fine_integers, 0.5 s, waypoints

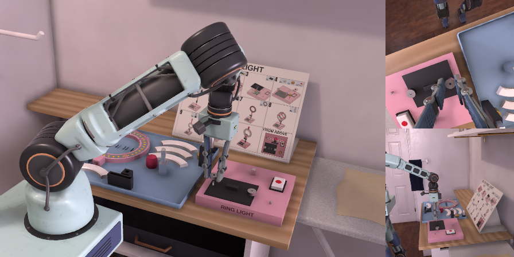R 453 -179 79, -1 0 -100, 3 100 0, 24. Base. Camera -559 -526 754, 82 34 -45, 41 -91 5
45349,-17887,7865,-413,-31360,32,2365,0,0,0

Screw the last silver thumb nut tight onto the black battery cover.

45415,-17797,5857,-415,-31477,93,0,6,-2,3
